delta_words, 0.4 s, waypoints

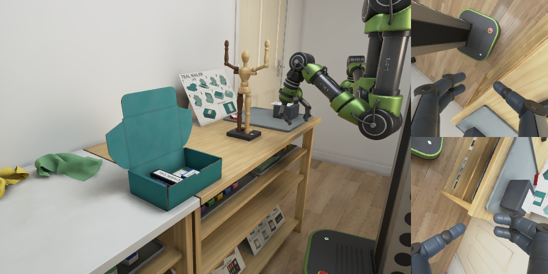R 717 337 1562, -60 79 12, -80 -60 2, 42, tips 0 -30 129, 12 29 131, -12 29 130. L 379 313 1129, 36 93 10, -93 34 14, 47, tips 0 33 145, 12 -32 146, -12 -32 146. Base. Camera 436, 0 32 95, 100 1 0

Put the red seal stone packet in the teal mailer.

R left 1 close 1t500500500i500501500m500500500 L left 1 down 1 near 1 close 1t500500500i500500500m500500500 B500498486
